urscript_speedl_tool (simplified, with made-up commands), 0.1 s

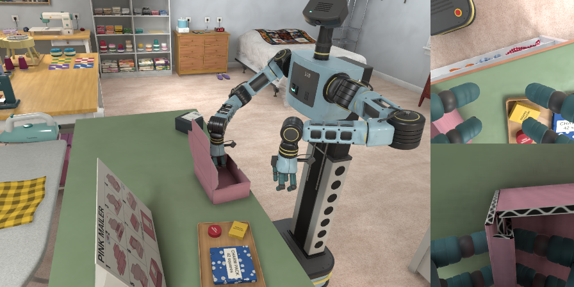R 31 787 1176, -1 100 0, 30 0 -95, 4, tips 19 -8 105, 19 12 106, -19 14 107, -19 -4 109. L 252 635 839, 0 100 0, 0 0 -100, 37, tips 19 27 111, 19 -26 111, -19 -27 111, -19 26 111. Base. Camera 1655, 2 49 87, 100 -4 0

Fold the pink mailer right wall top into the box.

right: speedl(in_tool([0.000, 0.000, 0.000, 0.00, 0.00, 0.00]), a=5)
right: rq_move(240)
right: set_thumb([0.000, -0.032, 0.001])
right: set_index([0.000, 0.012, 0.002])
right: set_middle([0.000, 0.012, 0.001])
right: set_ring([0.000, -0.032, 0.001])
left: speedl(in_tool([0.000, 0.000, 0.000, 0.00, 0.00, 0.00]), a=5)
left: rq_move(171)
left: set_thumb([0.000, 0.000, 0.000])
left: set_index([0.000, 0.000, 0.000])
left: set_middle([0.000, 0.000, 0.000])
left: set_ring([0.000, 0.000, 0.000])
set_base([0.000, 0.000, 0.00])
